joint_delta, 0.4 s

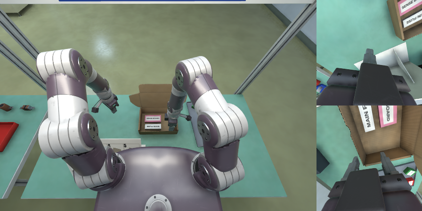R joints -20 33 34 108 -1 4 -65, 349 -82 116, 1 0 -100, 100 -6 1, 65. L joints 13 20 36 99 -1 27 -51, 399 270 202, -2 0 -100, -63 -77 1, 0. Torso joints 883. Base. Head 0 58. Camera 12 1 884, 53 0 -85, 0 -100 0

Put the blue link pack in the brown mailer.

R744391640498345473483508 L500499500501499499501500 B500500500 E500499
